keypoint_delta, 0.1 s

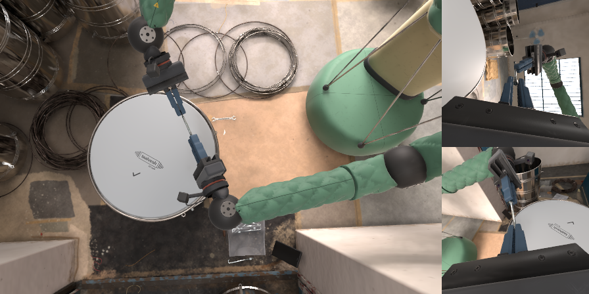R -108 787 226, 35 53 -77, -91 0 -42, 2. L -69 783 139, -41 16 90, 26 -92 29, 10. Camera 1534, 1 99 15, 100 -1 0

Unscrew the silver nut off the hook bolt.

R500500500496500498504500502 L501500500508489506491512494
